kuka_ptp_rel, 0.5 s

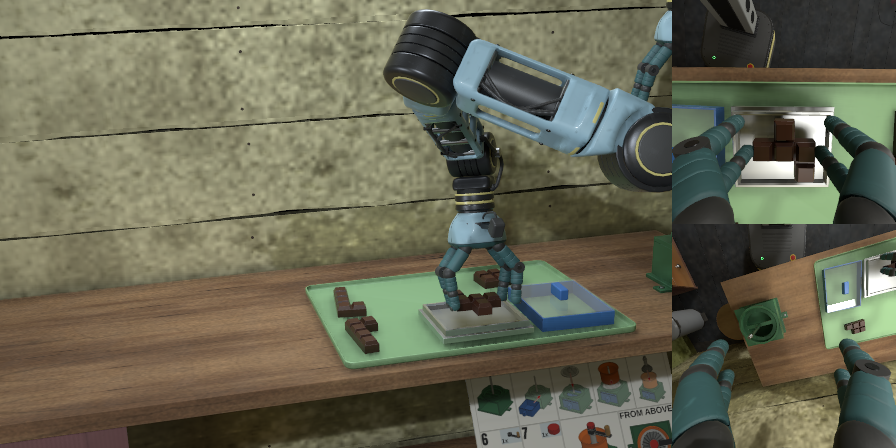R joints 130 -8 -112 48 137 -98 -38, 485 50 343, 0 0 -100, 0 100 0, 112, tips 19 -66 131, 19 66 131, -19 66 131, -19 -66 131. L joints -13 117 -12 119 -68 66 125, 321 392 62, -21 -5 -98, -24 97 1, 83, tips 19 50 131, 19 -49 131, -19 -42 131, -19 42 131. Torso joints 698. Base. Camera -886 570 535, 96 3 -28, 2 -100 -4

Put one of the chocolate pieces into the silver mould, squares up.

L: PTP_REL {A1 -2.84, A2 -1.49, A3 0.50, A4 -0.38, A5 -2.34, A6 -2.53, A7 0.58}
L: GRIP(82.7)
